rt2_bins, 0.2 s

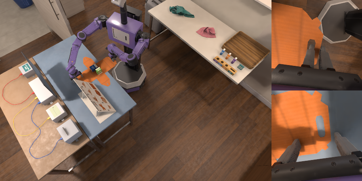R 659 -235 14, -4 1 -100, 93 -37 -4, 94. L 253 -38 -1, 0 0 -100, -93 36 0, 17. Base. Camera 1169 717 1574, -39 -20 -90, -48 88 1

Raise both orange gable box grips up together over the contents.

0 125 128 129 128 128 128 0 131 127 129 128 129 128 209 128 128 128
